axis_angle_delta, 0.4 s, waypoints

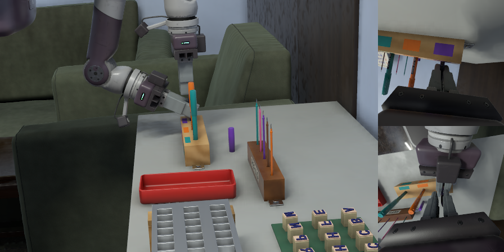R 450 22 121, 0 0 -100, 13 99 0, 15. L 460 24 68, 84 -35 -43, 38 92 0, 9. Base. Camera 165 -1286 466, 20 93 -31, 97 -23 -6

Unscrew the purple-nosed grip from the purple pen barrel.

right position: 1.0 0.8 0.0; rotation: -0.65 0.76 -0.04 0.3; gripper: 1.5
left position: 0.1 0.0 0.0; rotation: -0.77 0.11 0.63 0.3; gripper: 0.0
base: 0.0 0.0 0.0
